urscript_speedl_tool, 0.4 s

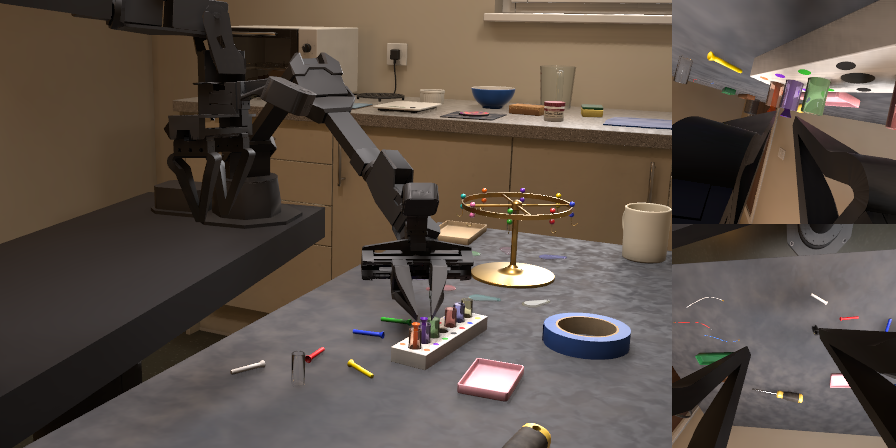R -131 213 961, 3 99 -11, 26 10 96, 66. L 117 372 1088, 3 40 -92, 100 0 4, 18. Camera 433, 0 23 97, 100 -1 0

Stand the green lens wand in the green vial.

speedl(in_tool([0.000, 0.000, 0.000, 0.00, 0.00, 0.00]), a=5) # right
rq_move(0) # right
speedl(in_tool([-0.051, -0.006, -0.019, 0.04, -0.04, -0.07]), a=5) # left
rq_move(156) # left
